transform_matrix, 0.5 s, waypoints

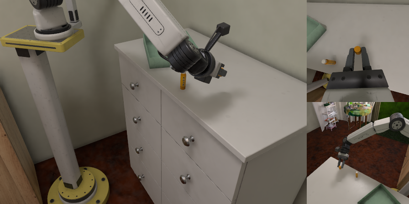R 711 -122 103, 42 74 -53, 87 -49 0, 17. Camera 708 -773 441, -23 79 -57, 96 27 -2
matrix: 0.255 0.873 0.416 0.711 0.464 -0.488 0.739 -0.122 0.848 0.004 -0.529 0.103; gripper: 0.017

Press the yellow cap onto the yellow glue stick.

matrix: 0.201 0.926 0.320 0.601 0.493 -0.378 0.784 -0.078 0.847 0.000 -0.532 0.086; gripper: 0.000
